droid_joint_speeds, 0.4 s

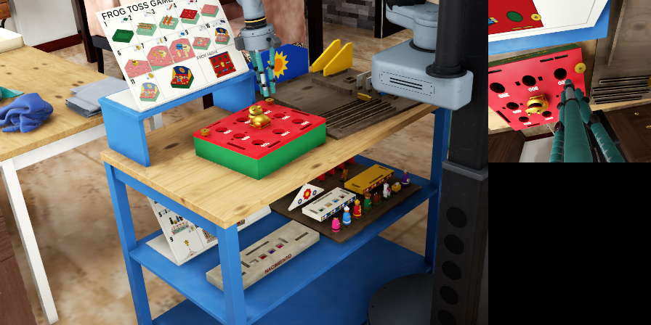R joints 21 -54 52 84 -13 59 -20, 541 168 140, -11 -3 -99, 57 -82 -4, 21. Torso joints 851. Base. Camera -752 1366 816, 68 -57 -46, -67 -74 -8

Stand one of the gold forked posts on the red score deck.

[0.17, 0.27, 0.05, 0.10, -0.11, 0.25, -0.57, 0.84, 0.000, 0.000, 0.000, 0.000]
